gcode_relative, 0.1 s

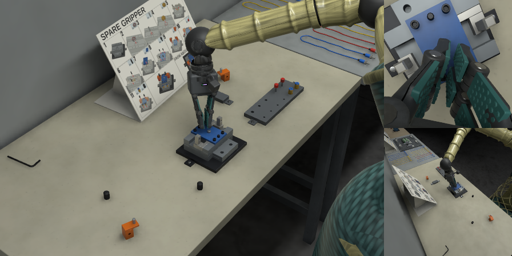R 761 -313 86, -23 18 -96, 63 77 0, 8. Base. Camera -110 747 1164, 51 -59 -63, -75 -66 0

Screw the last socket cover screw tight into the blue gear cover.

G91 G1 X2.7 Y1.6 Z0.0 A0.1 B0.1 C-11.3 S0.0
